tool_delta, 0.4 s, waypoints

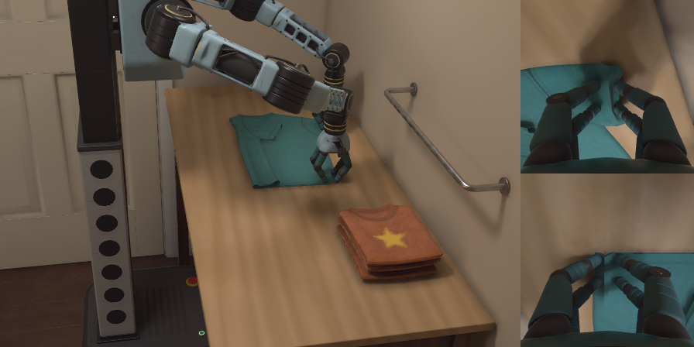R 218 936 1558, 0 100 0, -98 0 -17, 17, tips 18 -15 131, 19 18 131, -19 18 131, -19 -16 131. L 243 935 1856, 0 100 0, 92 0 -38, 16, tips 18 16 131, 19 -17 131, -19 -17 131, -19 17 131. Base. Camera 1732, 2 52 86, 100 -3 0

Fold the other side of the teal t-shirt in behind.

R501500503500500500492t500508500i500500500m500500500r500508500 L501500502500500500487t500493500i500508500m500507500r500494500
